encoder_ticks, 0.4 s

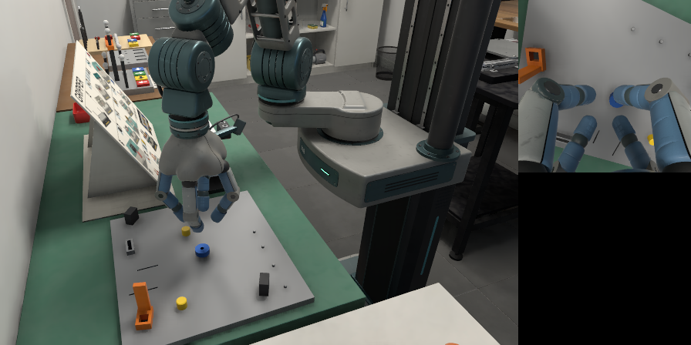R joints 24 -68 18 109 -1 53 -23, 475 182 934, -1 0 -100, 40 91 0, 35, tips 0 -27 157, 27 0 158, 0 27 158, -27 0 157. Torso joints 591. Base. Camera 576 738 1359, -30 -79 -53, -93 36 -1
2326,1279,2253,3291,2041,2652,1792,35,0,-27,157,27,0,158,0,27,158,-27,0,157,591,0,0,2048

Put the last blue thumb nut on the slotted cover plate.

2329,1254,2343,3244,2042,2603,1802,36,0,-27,158,27,0,158,0,27,158,-27,0,157,591,0,0,2048
